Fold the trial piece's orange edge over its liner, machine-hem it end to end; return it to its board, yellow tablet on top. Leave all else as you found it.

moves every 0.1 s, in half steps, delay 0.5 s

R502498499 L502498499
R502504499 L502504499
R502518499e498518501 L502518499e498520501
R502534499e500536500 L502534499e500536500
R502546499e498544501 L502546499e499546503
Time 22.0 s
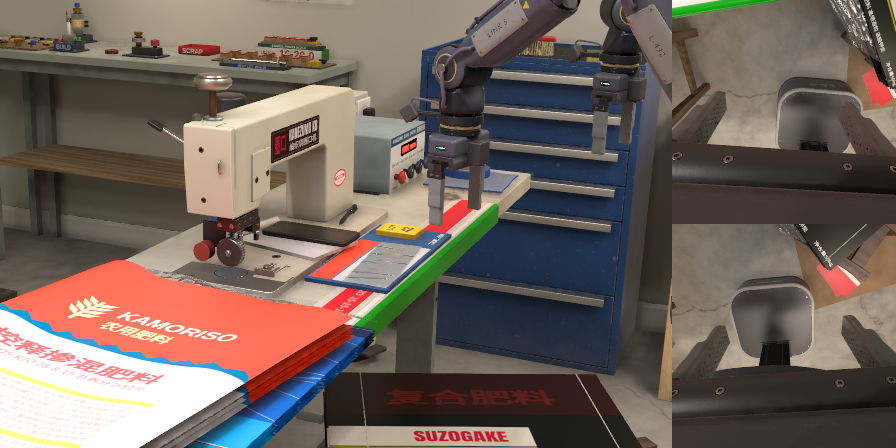C517 R617601694500600500559500581110e685504699 L545619645500600500559500581110e586515596

R502548499e496544502 L502548499e497544504
R502546499e496542502 L502546499e496544502
R502538499e498540501 L502538499e498540501
R502536499e500540500 L502534499e500540500
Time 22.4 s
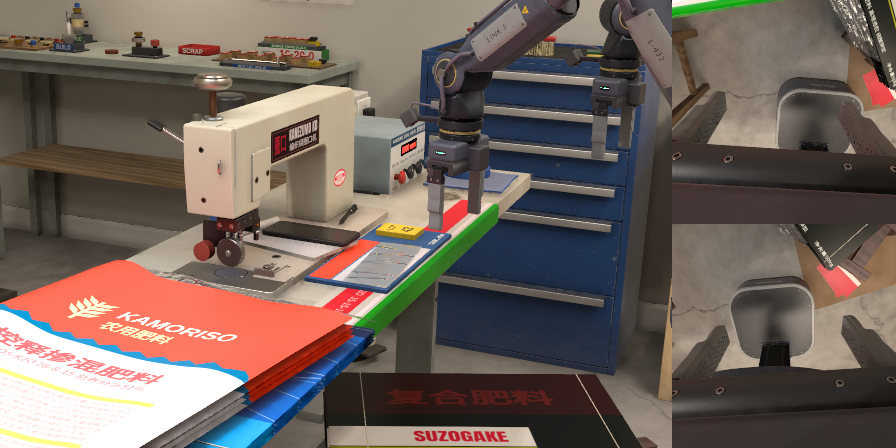C517 R617605694500600500559500581110e685507699 L545623645500600500559500581110e586519596

R502526499e505540497 L502524499e505536496
hold
hold
L501498502
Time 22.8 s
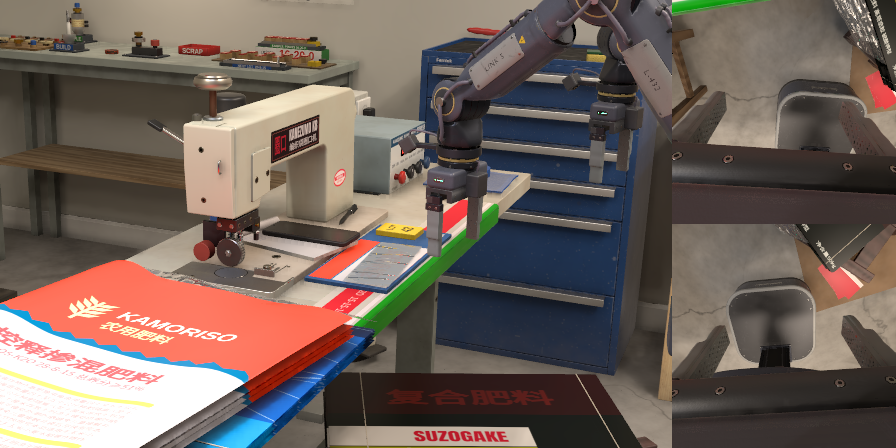C517 R617615694500600500559500581110e685517699 L545634645500600500559500581110e585528597

hold
hold
B501501501
B507504505
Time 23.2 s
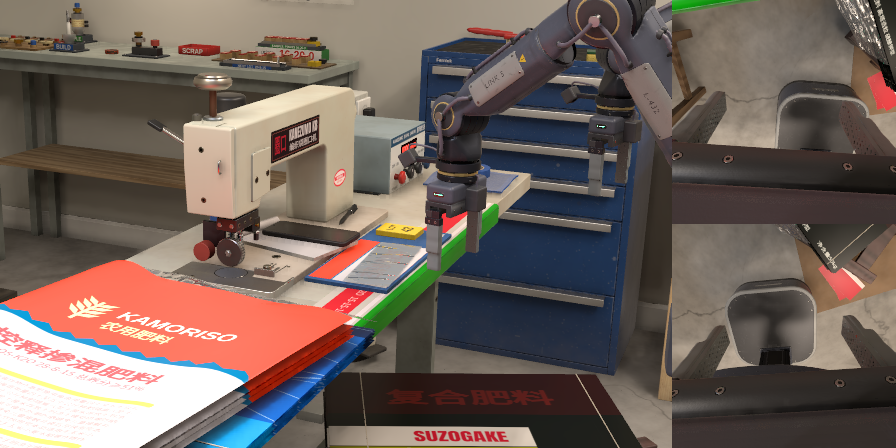C517 R617618694500600500559500581110e686522698 L545637645500600500559500581110e586533596

B518510513
B531518521
R496502500 B540524527
B547528532
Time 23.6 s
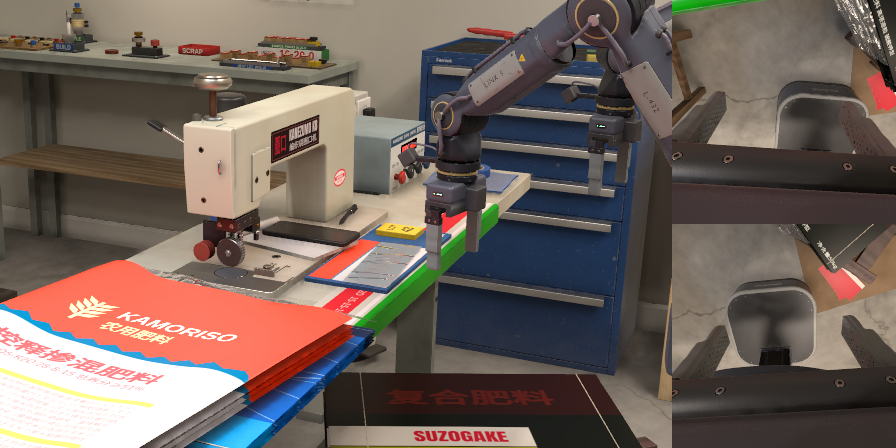C517 R617618694500600500559500581110e685522698 L545637645500600500559500581110e586533596

B550530536
B551531537
B549530535
B544526530
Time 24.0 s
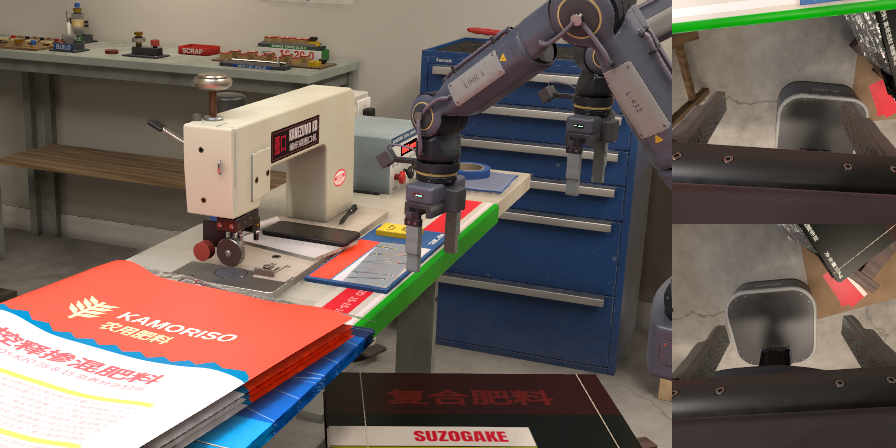C517 R599619692500600500554500584110e667522700 L530637639500600500554500584110e574533592

B536521525
B525515518
B514508510
hold
